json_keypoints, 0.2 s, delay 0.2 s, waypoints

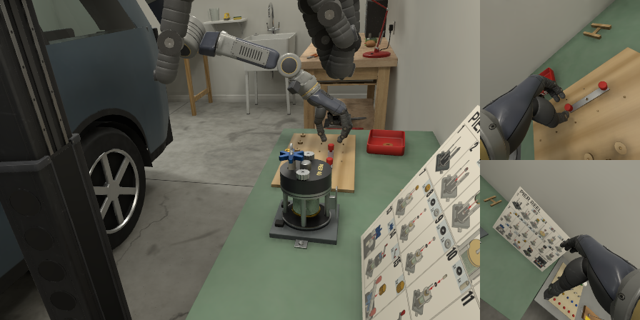R 369 -392 1248, 0 0 -100, 100 0 0, 96, tips 15 -12 123, 21 106 124, 4 106 125, -13 107 122, -28 104 102. L 542 310 909, 3 -1 -100, -98 21 -4, 28, tips 15 -25 125, 24 -68 125, 6 -68 125, -10 -40 66, -21 -39 60. Base. Camera 387 -644 1288, -11 90 -42, 99 8 -8
{"right": {"points": [369.1, -392.5, 1368.0, 310.7, -392.3, 1248.2, 426.7, -392.3, 1247.8], "thumb": [14.9, -12.0, 123.1], "index": [21.1, 105.6, 124.2], "middle": [3.9, 106.3, 125.3], "ring": [-12.6, 106.7, 121.6], "little": [-28.2, 104.4, 102.2]}, "left": {"points": [538.3, 310.8, 1028.4, 519.0, 315.3, 907.7, 565.9, 305.0, 909.4], "thumb": [14.8, -25.2, 124.6], "index": [23.7, -68.1, 125.2], "middle": [6.1, -68.3, 125.3], "ring": [-9.8, -40.5, 65.8], "little": [-21.0, -39.0, 59.6]}, "base": [0.0, 0.0, 0.000]}

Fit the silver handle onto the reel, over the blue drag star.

{"right": {"points": [369.2, -393.2, 1367.7, 310.9, -393.0, 1247.8, 426.9, -393.0, 1247.6]}, "left": {"points": [538.9, 310.4, 1028.4, 519.4, 315.4, 907.6, 566.7, 304.7, 909.3], "thumb": [14.9, -25.0, 124.7], "index": [23.9, -68.7, 125.5], "middle": [6.1, -68.4, 125.6], "ring": [-9.9, -39.8, 65.1], "little": [-20.7, -39.0, 59.6]}}
